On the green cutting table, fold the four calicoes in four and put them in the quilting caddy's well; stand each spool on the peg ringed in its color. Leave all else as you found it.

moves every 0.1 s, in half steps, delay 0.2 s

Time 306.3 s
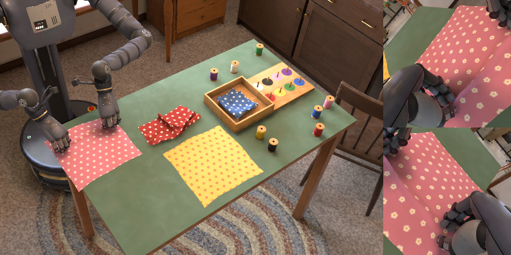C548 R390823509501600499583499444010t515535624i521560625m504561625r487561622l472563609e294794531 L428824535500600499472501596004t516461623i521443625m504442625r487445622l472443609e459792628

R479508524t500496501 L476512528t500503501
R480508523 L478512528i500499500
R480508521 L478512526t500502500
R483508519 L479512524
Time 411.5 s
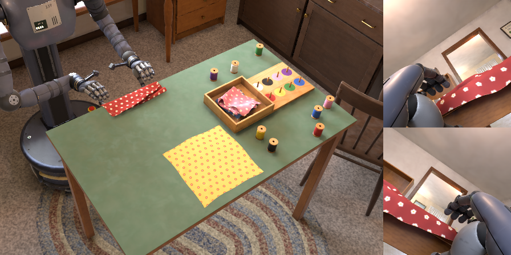C548 R421831576565535433524406475066t515506624i521587625m504587625r488588621l473586610e329819556 L462831606544535418483594531066t515494625i521413626m504413625r488412622l473414610e398819716

R503504499
hold
L500504500
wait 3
R508502488e491506508 L509502486498500499500
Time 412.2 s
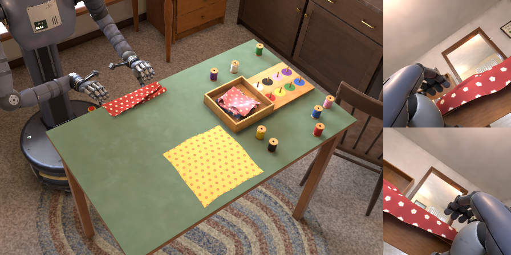C548 R421831576565535433524406475066t515506624i521587625m504587625r488588621l473586610e329819556 L461831606544535418483594531066t515494625i521413626m504413625r488412622l473414610e398819716

R516502478498500499500e484510509 L517500474
R520504471 L521502469
R521502469 L523504470
R520502471 L520502471
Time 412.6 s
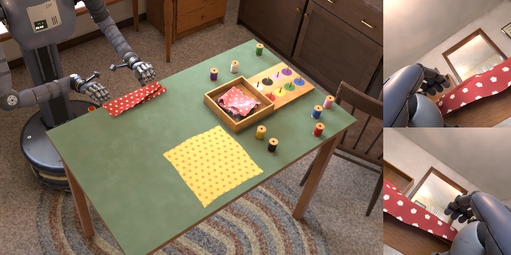C548 R422831573565535433524406475066t515506624i521587625m504587625r488588621l473586610e328820557 L463831603545534417484594530066t515494625i521413626m504413625r488412622l473414610e399821713

R519502475 L517500474
R512498485 L512498485
R504494495r500498500l499501499 L504496495t500497500i500502500m500502500r500502500l499499499
R499494502t500506500i500497500m500498500 L499494502t500494500
